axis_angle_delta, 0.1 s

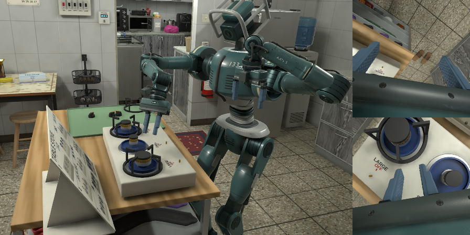R 572 65 164, 43 27 -86, 55 -84 1, 30. L 289 285 297, 0 0 -100, 1 100 0, 110. Base. Camera 1191 970 632, -60 -72 -35, -78 62 4

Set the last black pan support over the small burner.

right position: -2.9 -5.5 0.1; rotation: -0.10 0.20 0.98 7.2
left position: 0.0 0.0 0.0; rotation: 0.99 -0.10 0.03 0.1
base: 0.0 0.0 0.0
